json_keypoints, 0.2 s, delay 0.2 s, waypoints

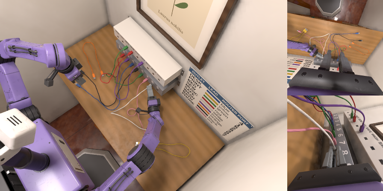R 661 87 111, 49 87 0, 0 0 100, 12. L 351 199 424, 17 0 -99, 0 100 0, 27. Base. Camera 290 -302 1220, 26 31 -91, 78 -63 1
{"right": {"points": [602.1, -17.2, 110.8, 660.8, 87.5, 95.0, 660.8, 87.4, 126.9]}, "left": {"points": [331.2, 199.2, 541.9, 351.4, 223.0, 423.7, 351.4, 175.9, 423.6]}, "base": [0.0, 0.0, 0.000]}

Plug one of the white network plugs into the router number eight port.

{"right": {"points": [610.2, -17.0, 111.2, 668.8, 87.6, 100.6, 668.9, 87.7, 120.6]}, "left": {"points": [332.0, 199.4, 541.1, 353.2, 222.9, 423.0, 353.1, 175.8, 422.9]}, "base": [-0.1, 0.0, 0.000]}
